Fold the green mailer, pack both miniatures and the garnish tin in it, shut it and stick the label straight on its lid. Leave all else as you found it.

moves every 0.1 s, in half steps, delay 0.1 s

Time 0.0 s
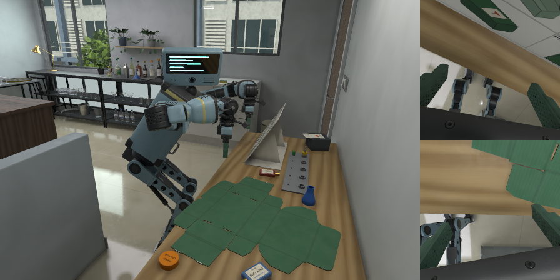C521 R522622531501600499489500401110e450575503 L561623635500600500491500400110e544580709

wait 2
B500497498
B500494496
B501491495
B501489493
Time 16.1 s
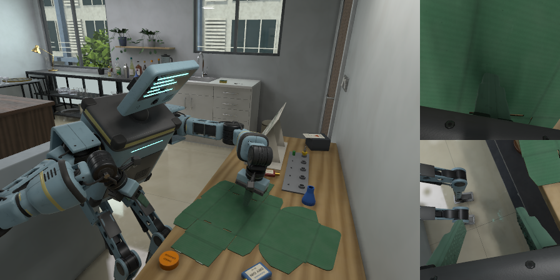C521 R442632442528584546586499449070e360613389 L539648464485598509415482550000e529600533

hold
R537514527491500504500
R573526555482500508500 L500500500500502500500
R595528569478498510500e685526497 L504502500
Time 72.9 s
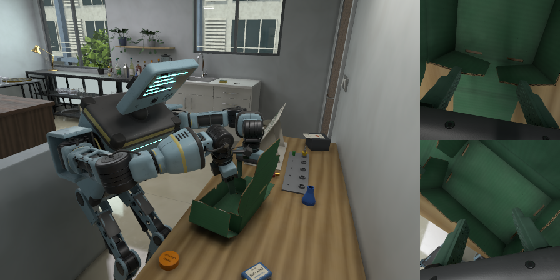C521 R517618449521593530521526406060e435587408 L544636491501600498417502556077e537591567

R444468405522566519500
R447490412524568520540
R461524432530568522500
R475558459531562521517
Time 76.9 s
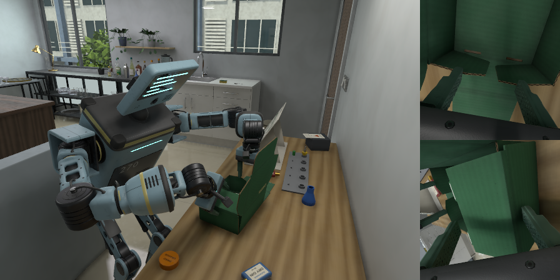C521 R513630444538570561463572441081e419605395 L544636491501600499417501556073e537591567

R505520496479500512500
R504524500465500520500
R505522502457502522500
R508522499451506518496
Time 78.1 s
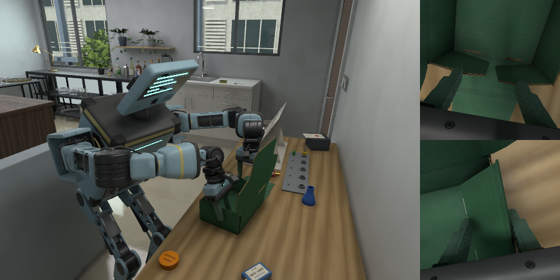C521 R518645440529594483447500415049e437585410 L544637491501600499417501556064e537592567

R500504496494500492500 L500516500501500502508
R499506494497500493500
R500506496498500496500
hold
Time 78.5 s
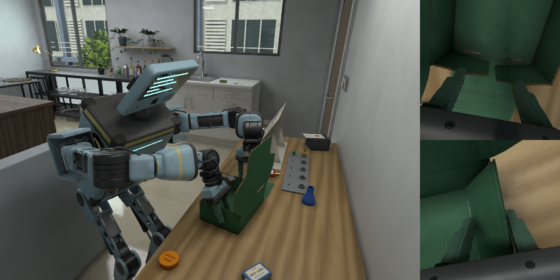C521 R518646440535591479447501415045e435585409 L544636491501600499417501556066e537592567

hold
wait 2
R499510494499500498500 L497518503
R495518489497500497486
R494520487
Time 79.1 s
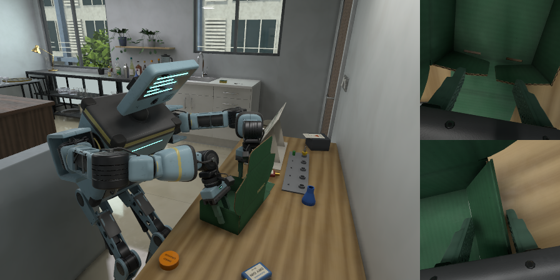C521 R518646439535591479447500415045e435585409 L544636491501600499417501556066e537592567

R495514489500500500475
R493512485500500500500
R496514491500500500490 L498518501
R498522495e503504501
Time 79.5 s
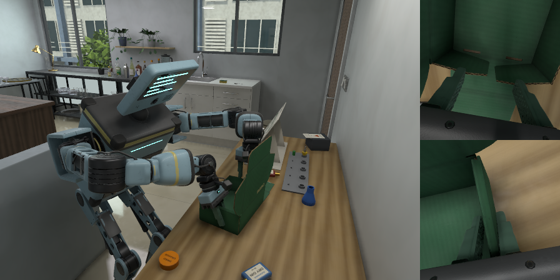C521 R516649437537590478448501415018e433587407 L544636491500600499417501556066e537592567

R501528497e506506504
R502534499
R502536499
R502536499
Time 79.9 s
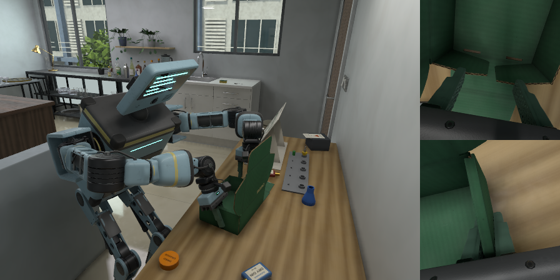C521 R516650437536590478447501415012e434587407 L544636491501600499417501556066e537592567

R504534498498498501494
R504532498498498501494
R504532500499498498495
hold
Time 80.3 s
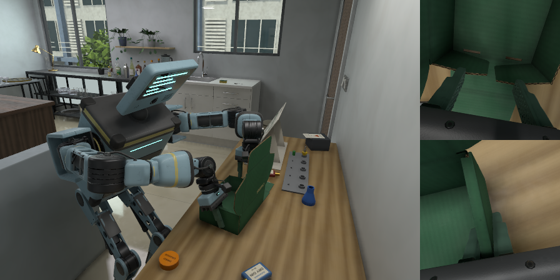C521 R516651436535591478447500415009e433587407 L544636491500600499417501556066e537592567

hold
R504538500
R504544500
R504546500
R504548500497498499515
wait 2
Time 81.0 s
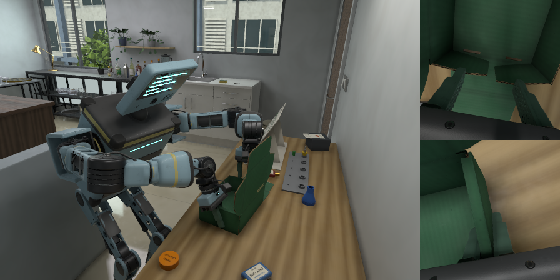C521 R516651437535591479447500415016e434587407 L544636491500600499417501556066e537592567

R505542498
hold
hold
R505536496494500496512
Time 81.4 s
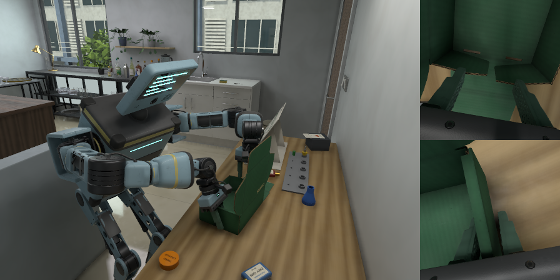C521 R516652437535592480448501415024e434588407 L544636491500600499417501556066e537592567

R505512496
R504488494
R506484495
R505488498
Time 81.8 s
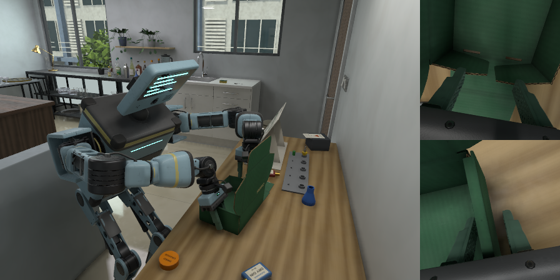C521 R516650436535591479448500415036e433587407 L544637491500600499417501556066e537592567

hold
hold
R502462499506502508500e501474508 L502502499
R504422498514502520500 L504486498503500501508
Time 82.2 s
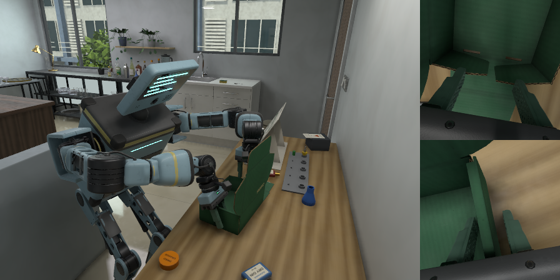C521 R516646436533592479447500415036e433585407 L544636491500600500417500556066e537592567

R504402498517500528500 L504468498500500500500
R501412502519500533500 L503460501500496500500
R501434513516500526500 L508474512496470502500
R502462523509498516500 L516496526494444501500
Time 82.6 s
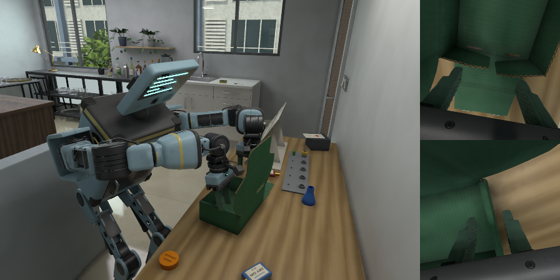C521 R516628437514599492447500415036e437578413 L545630492500600499412500548074e537589567

R503484525505498511500 L524516544496430502500
R502496523503500507500 L532526556499428503500e501510556
R498504521502500505500 L537532562500428504500e498510563
R497508519502500504494 L535534563500428504497e495514562
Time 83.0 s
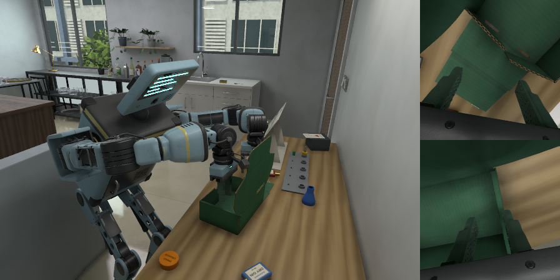C521 R516626442508600495448500414036e441578417 L551634503499600497400499497074e537591579

R499510518503500503500 L533538559500428504500e493518558
R499514518504500505495 L532540556502428504500
R498516516502500505500 L529538549500428504500
R498518514502500505500 L523538542498428505500
